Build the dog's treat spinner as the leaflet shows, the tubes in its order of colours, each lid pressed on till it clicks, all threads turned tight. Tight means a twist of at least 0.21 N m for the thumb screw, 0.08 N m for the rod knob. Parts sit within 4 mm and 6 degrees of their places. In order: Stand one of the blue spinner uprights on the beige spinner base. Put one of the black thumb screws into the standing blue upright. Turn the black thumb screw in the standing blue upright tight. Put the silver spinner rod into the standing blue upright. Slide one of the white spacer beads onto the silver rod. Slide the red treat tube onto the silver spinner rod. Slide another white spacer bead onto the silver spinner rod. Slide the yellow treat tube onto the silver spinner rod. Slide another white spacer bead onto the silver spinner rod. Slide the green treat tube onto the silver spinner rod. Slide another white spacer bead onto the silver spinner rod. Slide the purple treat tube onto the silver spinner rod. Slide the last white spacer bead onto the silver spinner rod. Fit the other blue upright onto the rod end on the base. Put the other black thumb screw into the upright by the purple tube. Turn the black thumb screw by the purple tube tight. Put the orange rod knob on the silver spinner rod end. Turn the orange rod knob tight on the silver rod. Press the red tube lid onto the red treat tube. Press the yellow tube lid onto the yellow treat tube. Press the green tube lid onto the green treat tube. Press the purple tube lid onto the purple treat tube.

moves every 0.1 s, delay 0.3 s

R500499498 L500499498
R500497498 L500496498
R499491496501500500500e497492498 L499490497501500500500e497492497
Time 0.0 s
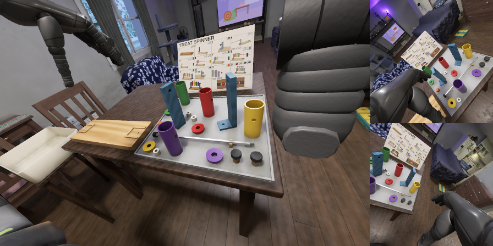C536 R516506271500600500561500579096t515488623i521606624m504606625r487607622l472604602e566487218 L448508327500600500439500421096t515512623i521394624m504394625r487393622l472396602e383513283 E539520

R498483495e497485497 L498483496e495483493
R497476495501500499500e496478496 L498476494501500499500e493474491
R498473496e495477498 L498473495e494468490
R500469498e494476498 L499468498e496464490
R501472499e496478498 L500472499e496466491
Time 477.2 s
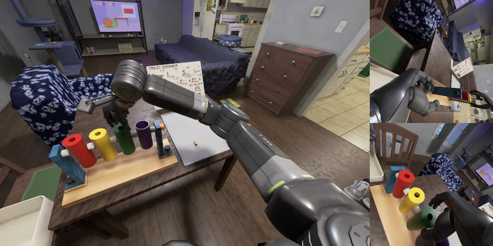C541 R443582336500600499416500555060t515509624i524584626m507584625r490540566l479539560e535567333 L349594276590500543535443426034t515478624i523428626m506428625r490460566l479461559e375578186 E475536

hold
hold
R502485500t500499500i499502500m500502500
R505473503500499500500t500496500i499505500m500505500
R519472513500497500500
R535483525500496500500
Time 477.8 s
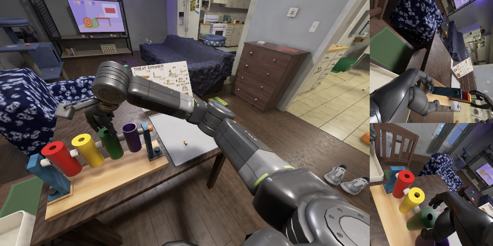C541 R437583333500600499413500550060t515509624i524584626m507584625r490540566l479539560e529567335 L347595267587500549540443428034t515478624i523428626m506428625r490460566l479461559e377578179 E471536

R547494535500495500500t500498500
R549502537500494500500t500499500
R548508536500494500500e547508502
R548509535500494500500
R548508535500494500500
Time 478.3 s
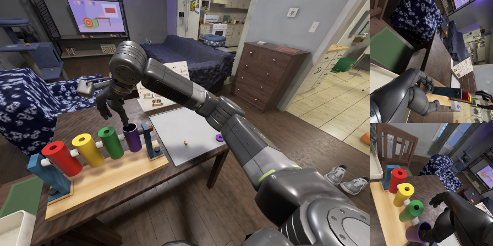C541 R448574341500600499411500546069t515505624i523589626m507589625r490540566l479539560e539564337 L347595267587500548540443428034t515478624i523428626m506428625r490460566l479461559e378578179 E471536

R548508535500494500500
R549510535500494500500
R549512533500494500500
R550515529500494500500
R550518525500494500500
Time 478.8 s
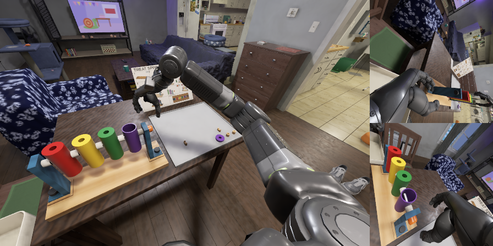C541 R471578359500600500407500536070t515504624i523589626m507589625r490540566l479539560e560568337 L346595267587500549540443428034t515478624i523428626m506428625r490460566l479461559e377579179 E471536

R551523519500494500500
R552526515500494500500
R552529510500494500500
R551530508500494500500e537503481
R551532507500494499500
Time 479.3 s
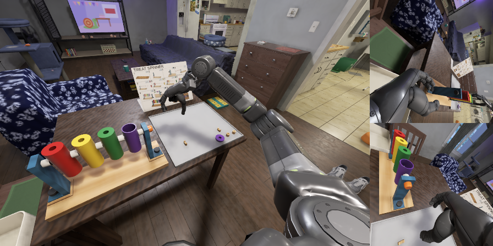C541 R495587373500600500403500526070t515504624i523589626m507589625r490540566l479539560e577572331 L346595267587500549540443428034t515478624i523428626m506428625r490460566l479461559e377579179 E471536

R551532507500494499500
R550531506500494500500
R550532506500494500500
R550532507500494500500
R550532507500494500500
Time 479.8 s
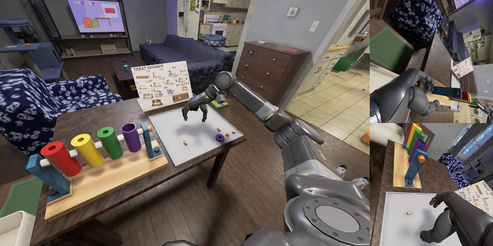C541 R520602377501600500401501516070t515504624i523589626m507589625r490540566l479539560e594574322 L346594267587500549540443428034t515478624i523428626m506428625r490460566l479461559e377579179 E471536

R550531507500494500500
R549531507500494500500
R543527506500495500500
R533521504501496499500
R519511502
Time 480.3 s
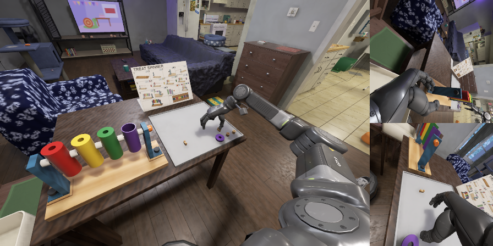C541 R544618380500600500400500506070t515504624i523589626m507589625r490540566l479539560e604575314 L346594267587500549540443428034t515478624i523428626m506428625r490460566l479461559e377579179 E471536

R508504500500499499500
hold
hold
hold
hold
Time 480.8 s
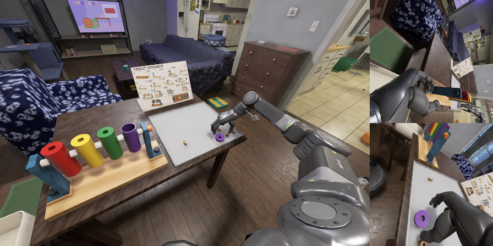C541 R558627382501600500400501500070t515504624i523589626m507589625r490540566l479539560e605576313 L346594267587500549540443428034t515478624i523428626m506428625r490460566l479461559e377579179 E471536

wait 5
R499500500
hold
hold
R500499500
hold
hold
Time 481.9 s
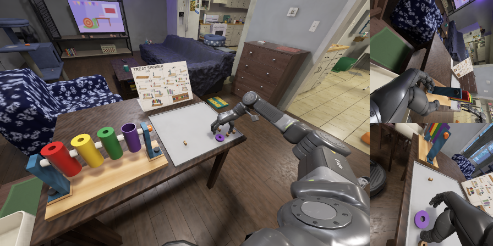C541 R558627382501600500400501500070t515504624i523589626m507589625r490540566l479539560e605576313 L346594267587500549540443428034t515478624i523428626m506428625r490460566l479461559e377579179 E471536

R501513500500500501500
R501527499
R501530499
R500520500
R500510500
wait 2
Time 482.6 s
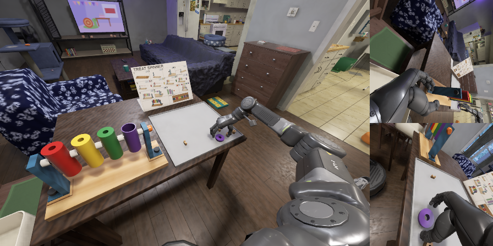C541 R558635382500600500400500500070t515504624i523589626m507589625r490540566l479539560e604579313 L346594267587500549540443428034t515478624i523428626m506428625r490460566l479461559e377579179 E471536

Rt500502500i500499500m500497500
Rt500508500i500494500m500492500
Rt500512500i500490500m500488500
Rt500511500i500490500m500488500
Rt500510500i500489500m500489500
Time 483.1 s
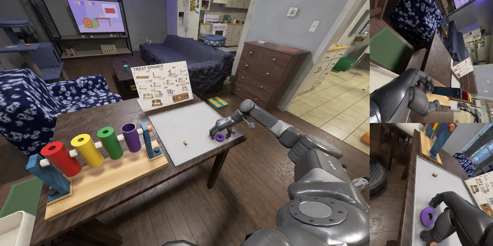C541 R558638382500600500400500500068t515505624i523588626m507588625r490540566l479539560e603580313 L346594267587500549540443428034t515478624i523428626m506428625r490460566l479461559e377579179 E471536

Rt500498500i500495500m500499500
Rt500503499i500498499m500497499
Rt501516497i500494498m499493497r500500498l500500498
Rt502527495i499490498m499488497r500500497
Rt502529494i499487498m499486496l501500497
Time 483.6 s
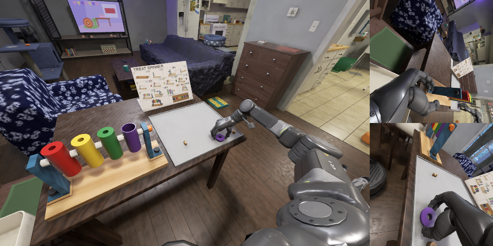C541 R558638382500600500400500500048t515513625i523576626m507576626r490540566l479539560e603580313 L346594267587500549540443428034t515478624i523428626m506428625r490460566l479461559e377579179 E471536

Rt502530493i499485497m500484495r500500497
Rr500500497l501501497
Rr500500497
Rr500500497l500500498
Rr500500497l500500498
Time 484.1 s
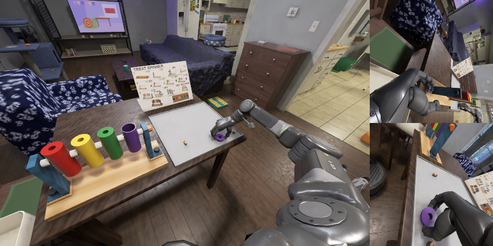C541 R558638382500600500400500500044t515516624i524575625m506576625r491540563l479539557e603580313 L346594267587500549540443428034t515478624i523428626m506428625r490460566l479461559e377579179 E471536

hold
R498493499500501500500r499501498l500501498e503493500
R494481497
R486469494500503500500
R474463489500504500500m499484496r500501499l500501499
R464460486500506501500
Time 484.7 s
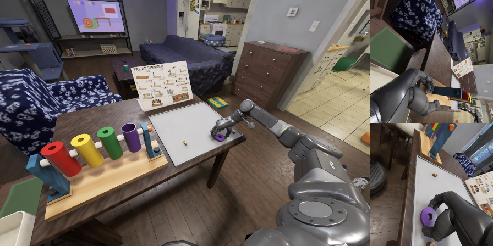C541 R557637382500600500400500500044t515516624i524575625m507575625r491540558l479540553e603579313 L346594267587500549540443428034t515478624i523428626m506428625r490460566l479461559e377579179 E471536

R460459484500506501500
R460460484500507500500i498486497r500501499l500501499
R460461484500507500500
R459461484500507501500
R459461483500507501500r499502499
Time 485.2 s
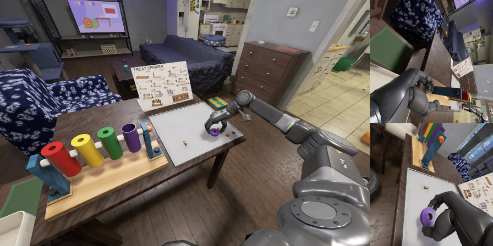C541 R544620377500600500400500508044t515516624i524575625m506575626r490541557l478541552e607573312 L346595267587500549540443428034t515478624i523428626m506428625r490460566l479461559e377579179 E471536

R460462484500506500500
R459462484499506500500
R458463484499506501500
R457464483500507501500
R457468482500507500500e471495521
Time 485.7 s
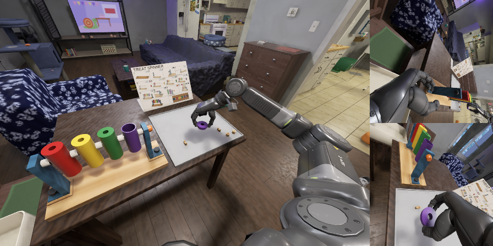C541 R524601369500600501402500519044t515516624i524575625m506575626r490543556l478542551e603572316 L346595267587500549540443428034t515478624i523428626m506428625r490460566l479461559e377579179 E471536

R454471481500507500500
R452475481500507500500
R450479480500507500500
R450483480500506501500
R449485479500506501500
